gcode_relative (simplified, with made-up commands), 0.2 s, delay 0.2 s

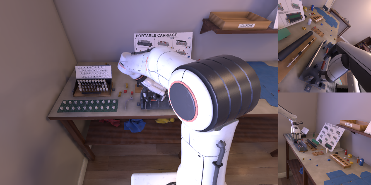R 538 54 56, 0 0 -100, 0 -100 0, 34, tips 21 28 176, 21 105 178, 9 62 100, -14 58 89, -30 56 80. Base. Camera 23 155 628, 71 -2 -71, -2 -100 0

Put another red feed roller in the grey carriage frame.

G91 G1 X0.0 Y-0.2 Z-3.4 A3.2 B0.0 C0.0 S18.6
